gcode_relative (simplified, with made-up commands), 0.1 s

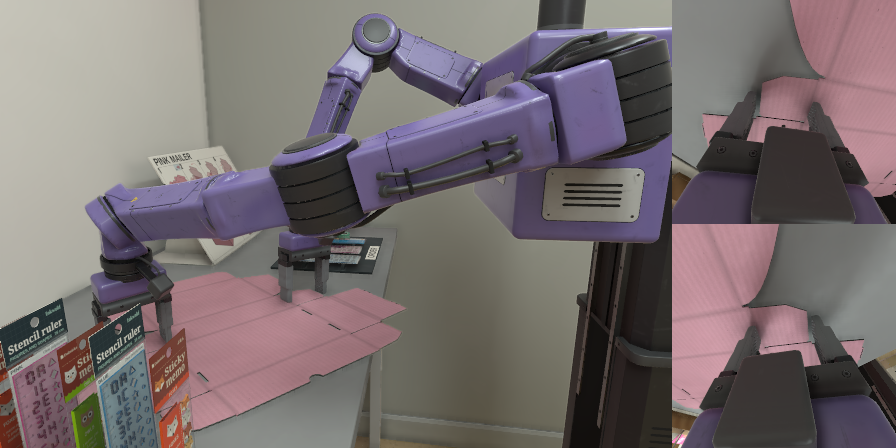R 455 -113 14, 4 4 -100, -67 -74 -5, 75. L 668 132 16, 7 -13 -99, -67 -75 5, 75. Base. Camera 267 735 358, 14 -96 -23, -99 -14 -1

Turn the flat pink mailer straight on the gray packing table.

T1 G91 G1 X0.0 Y0.0 Z0.0 A0.0 B0.0 C0.0 S74.8
